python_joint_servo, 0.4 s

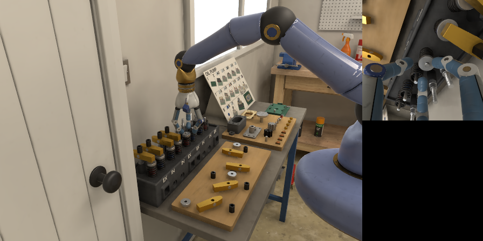R joints -13 47 -19 73 15 63 -6, 624 15 149, -1 0 -100, 100 -3 -1, 36, tips 0 -26 146, 23 13 146, -23 13 146. Torso joints 579. Base. Camera 141 823 594, 49 -77 -40, -85 -52 -3
arm.servo_j([-0.219, 0.825, -0.328, 1.281, 0.267, 1.092, -0.107])
arm.gripper.move(0.036)
arm.move_thumb(0.000, -0.026, 0.146)
arm.move_index(0.023, 0.013, 0.146)
arm.move_middle(-0.023, 0.013, 0.146)
torso.move(0.579)
base.move(0.000, 0.000, 0.000)

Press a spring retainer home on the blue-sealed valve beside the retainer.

arm.servo_j([-0.132, 0.687, -0.340, 1.539, 0.254, 0.972, -0.241])
arm.gripper.move(0.037)
arm.move_middle(-0.022, 0.013, 0.146)
